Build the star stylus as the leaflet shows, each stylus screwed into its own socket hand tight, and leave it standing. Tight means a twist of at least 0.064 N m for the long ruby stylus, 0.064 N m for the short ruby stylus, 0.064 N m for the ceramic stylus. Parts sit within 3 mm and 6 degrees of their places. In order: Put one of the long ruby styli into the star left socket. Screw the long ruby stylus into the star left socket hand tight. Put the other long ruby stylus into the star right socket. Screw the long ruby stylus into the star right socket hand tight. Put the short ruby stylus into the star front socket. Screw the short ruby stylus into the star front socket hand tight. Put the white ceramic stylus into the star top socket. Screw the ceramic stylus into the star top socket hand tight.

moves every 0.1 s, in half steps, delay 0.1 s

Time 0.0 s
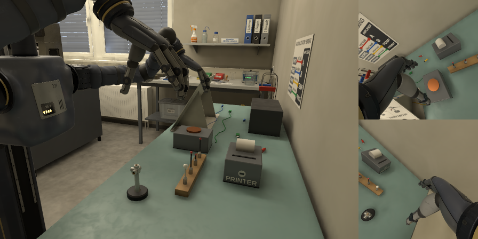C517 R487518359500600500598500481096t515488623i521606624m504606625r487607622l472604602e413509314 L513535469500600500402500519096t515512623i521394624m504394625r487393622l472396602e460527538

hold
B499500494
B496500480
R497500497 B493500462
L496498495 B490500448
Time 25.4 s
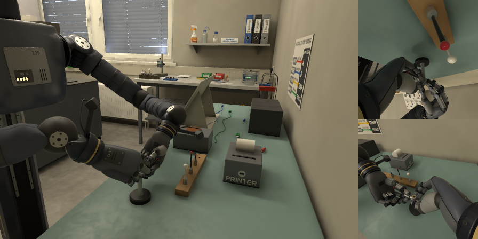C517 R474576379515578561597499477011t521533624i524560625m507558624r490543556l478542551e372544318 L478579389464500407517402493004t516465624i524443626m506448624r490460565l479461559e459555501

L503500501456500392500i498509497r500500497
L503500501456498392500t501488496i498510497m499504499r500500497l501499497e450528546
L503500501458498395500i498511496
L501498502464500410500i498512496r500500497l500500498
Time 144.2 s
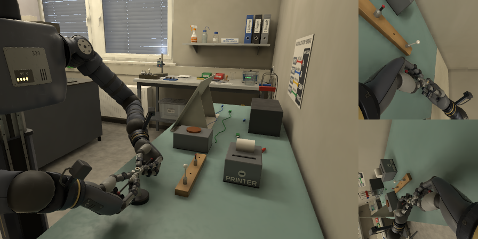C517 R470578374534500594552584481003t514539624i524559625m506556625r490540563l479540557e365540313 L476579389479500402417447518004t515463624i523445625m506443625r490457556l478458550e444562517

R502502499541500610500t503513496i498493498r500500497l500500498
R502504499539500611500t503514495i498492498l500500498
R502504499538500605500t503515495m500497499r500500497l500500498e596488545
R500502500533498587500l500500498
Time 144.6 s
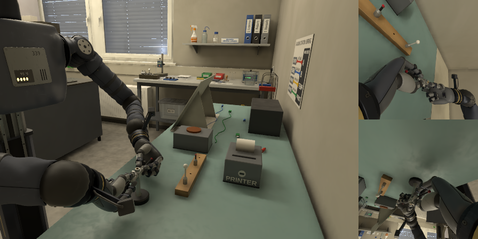C517 R471578373534501594473596509003t514539625i524558626m506554624r490540560l479540554e383533317 L476579389479500402417447518004t515463624i523445625m506443625r490457556l478458550e444562517

R498502501524498560500t502510496i499496498m500498499l500500499
Rt501502499i500499499m500499499r500500501l500500501
R498504501496500489500t500499500i500501500m500501500
R498504501479500443500t500498500i500503500m500503500
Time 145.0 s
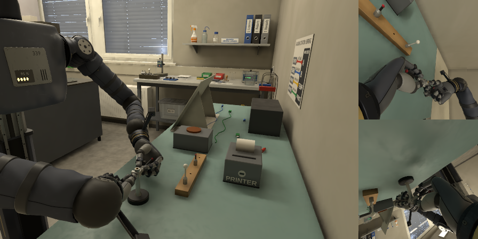C517 R471578373534501594434572523003t514538624i525559625m506554624r491540558l479540553e395533324 L476579389479500402417447518004t515463624i523445625m506443625r490457556l478458550e444562517

R497504499467498408500t500497500i500504500m500504500
R497502499462498395500i500502500e409504452
R498498501460498392500i500499500m500501500
R499498503459500390500i500499500
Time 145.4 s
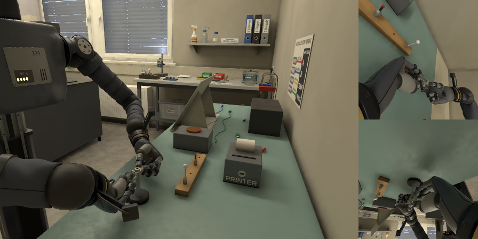C517 R471579373533501594486599504011t514534625i525562625m506558624r491540559l479540554e380533315 L476579389479500402417447518004t515463624i523445625m506443625r490457556l478458550e444562517

R501498502460500392500t500499500r500500501l500500501
R500500500465500405500i499499500m500501501r500500502l501499502
R500500500471500415500t501500500l500499504
R501500502473500423500t501506500i499499500m500502501r499500506l500499505
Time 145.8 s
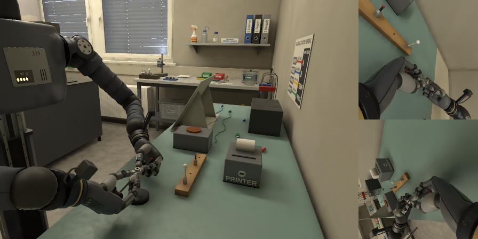C517 R470578374533501594560577478011t514533625i524561626m506558624r491540560l479540555e363542314 L476579390479500402417447518004t515463624i523445625m506443625r490457556l478458550e444562517

R501502502475500431500
R500502500483502450500t500506500
R499502498494502481500t500505500
R500500500506500515500t500503498i500497499m500498499e510470474
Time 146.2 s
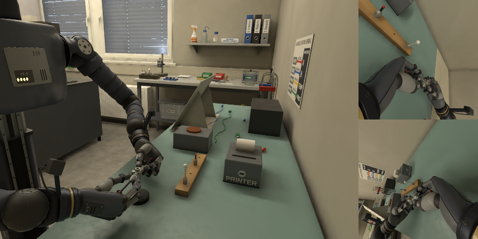C517 R470578374533501594588535469007t515538625i524561626m506560625r490540566l478539560e354560326 L476579390479500402417447518004t515463624i523445625m506443625r490457556l478458550e444562517

R503500501517500548500t501508497i499494498m500495498r500500498l501500498
R502500499525500569500t501512495i499492498m500492497r500500497
R501502497530502582500t502513495i499493498l501501497
R499502498533502592500r500500497
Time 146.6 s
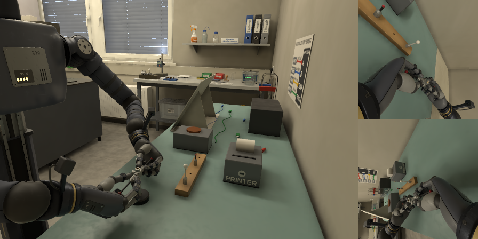C517 R471578374533501594574562474005t514540624i524560625m506559625r490540564l479539558e360547316 L476579389479500402417447518004t515463624i523445625m506444625r490457556l478458550e444562517

R501502497536502601500t502513495r500500497l501500497
R501504497539500607500m500496498l500500498
R501504497540500608500r500500497l500500498
R499504498541500610500r500501497l500500498e596482536
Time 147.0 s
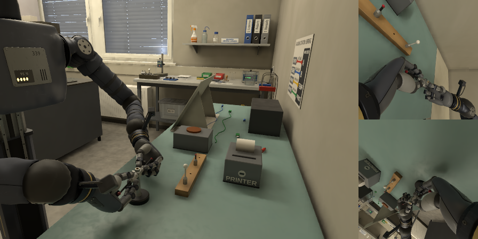C517 R471578374534500594511599496004t515539624i524559625m506557624r490540561l479540555e375534313 L476579389479500402417447518004t515463624i523445625m506443625r490457556l478458550e444563517

R499504498537500603500
R499502498531500584500t502515494r500501498l500501498
R500502500521500555500
R498502501511500524500 Lt499487496i499506498
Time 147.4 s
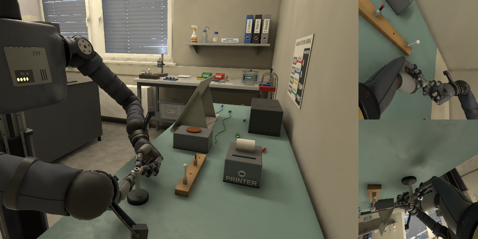C517 R471578374534502594440578520004t515539624i524558625m506557624r490541558l478540553e393532322 L476579389479500402417447518004t515463624i523445625m506444625r490457556l478458550e444563517

R497502499504500507500t503514495r500501499l500501499
hold
hold
Ri498494498r500501499 L500500500500500500500
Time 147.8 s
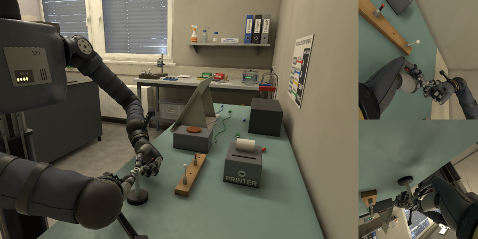C517 R471578374534502594432569523003t515540624i524559625m506558624r490542556l478542552e396532325 L476578389479500402417447518004t515463624i524445625m506443625r490457556l478458550e444562517

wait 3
R500502500t502509497i499496499m500497499 Lt500492497i499504498m500504498
Rt500502500i500499500m500499500 Lt500498500i500501500m500501500
Rt500499500i500501500m500501500 Lt500501500i500499500m500499500
Rt500498500i500503500m500503500 Lt500502500i500498500m500498500
Rt500497500i500504500m500504500 Lt500503500i500496500m500496500
Rt501493500i500506500m500506500r500500501l500500501 Lt500505500i500493500m500495500r500500501l500500501
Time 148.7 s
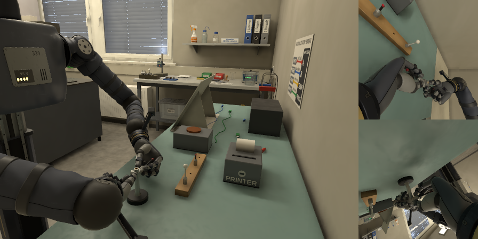C517 R471578374534501594432569524007t514537624i524560625m506559625r490542556l478542551e396533325 L476579389479500402417447518007t515465624i524444626m506442626r490457556l478458550e444562517

Rt501490500m500508500r500500503 Lt500509500i500490500m500493500r500500503l500502503
Rt501492500m500504501r500499503l501497503 Lt500506500i500493500r500501504l501503504
Rt500496500r500498507l501499503 Lr500502507l500501504
R500500500l501499506 Lr500501504l500500502
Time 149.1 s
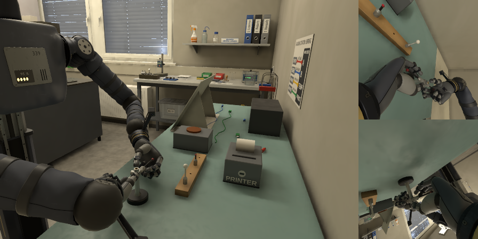C517 R471578374534501594432569524023t515528624i524566625m506566625r490542558l478541553e396533325 L476579389479500402417447518023t515472624i524434626m507435625r490458558l478460553e444562517

Rr500500504l500500505 Lr500499503l500500502
Rr500500502 Lr500500502
Rr500500502 Ll501500502
hold
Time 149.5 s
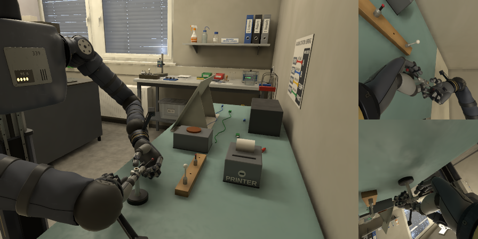C517 R471578373534501594432569524024t515527624i524566625m506566626r490540565l478539559e396533325 L476579389479500402417447518024t515473624i524434626m507434625r490459564l478460556e444562517

Rm500501500 Li499500500r500500502l500500502
L500500500500502500500r500501501l500500502
R498500501500502500500 L502500499500512500500r500501501
R497500502502506499500 L503500498500520500500
R496500500502508499500 L503498498500524500500l501501501
